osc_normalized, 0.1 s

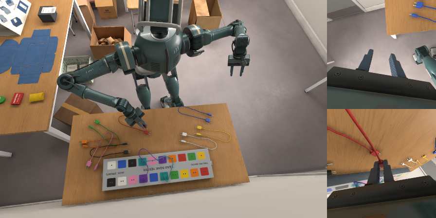R 373 -232 77, 46 38 -80, -39 90 21, 11. L 315 398 256, 35 13 -93, -53 -79 -31, 42. Base. Camera 697 -267 1045, -37 18 -91, 36 93 4

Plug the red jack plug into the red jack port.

[0.013, -0.048, 0.028, 0.041, 0.028, -0.100, 1.00, 0.000, 0.000, 0.000, 0.000, 0.000, 0.000, 0.23, 0.000, 0.000, 0.000]
